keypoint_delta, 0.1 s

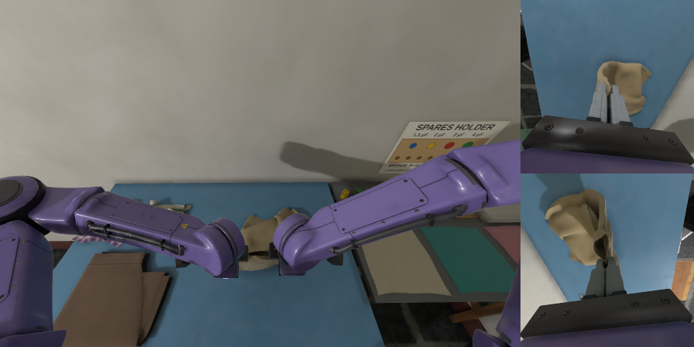R 63 509 200, -3 97 26, 0 26 -97, 6. L -73 522 199, 0 97 26, 0 -26 97, 9. Base. Head 0 45. Camera 1555, 0 71 71, 100 0 0

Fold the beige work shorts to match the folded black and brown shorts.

R500500501500501494500498503 L500500500501501496501498505
